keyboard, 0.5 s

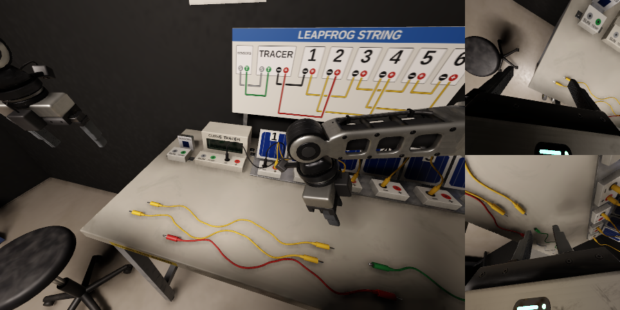R 234 324 219, 52 85 -9, 48 -21 85, 41. L -390 215 343, 0 97 26, 100 0 0, 110. Base. Head 0 37. Camera 434, 0 60 80, 100 0 0

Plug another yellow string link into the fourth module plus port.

R> a44 f36 s17 k15 q12 l9 z3
